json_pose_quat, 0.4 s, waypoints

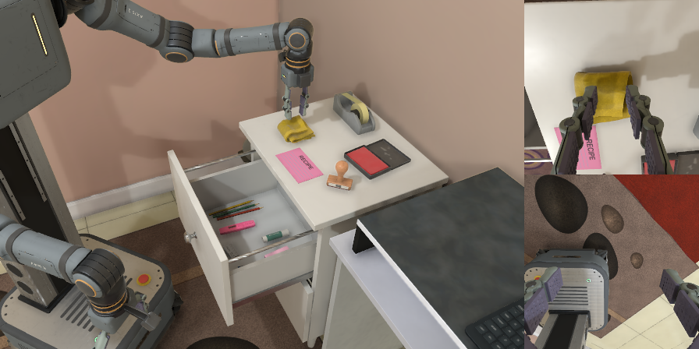R 423 -216 184, 0 0 -100, 0 -100 0, 106. L 508 501 330, 0 0 -100, 66 75 0, 34. Camera 870 -521 1048, -31 68 -67, 91 41 0
{"right": {"position": [0.423, -0.216, 0.184], "rotation": [0.001, 1.000, 0.000, -0.001], "gripper": 0.106}, "left": {"position": [0.508, 0.501, 0.330], "rotation": [0.000, -0.352, -0.936, -0.002], "gripper": 0.034}}

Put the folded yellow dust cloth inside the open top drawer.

{"right": {"position": [0.422, -0.216, 0.184], "rotation": [0.001, 1.000, 0.000, 0.000]}, "left": {"position": [0.519, 0.471, 0.338], "rotation": [0.001, -0.352, -0.936, -0.001], "gripper": 0.040}}
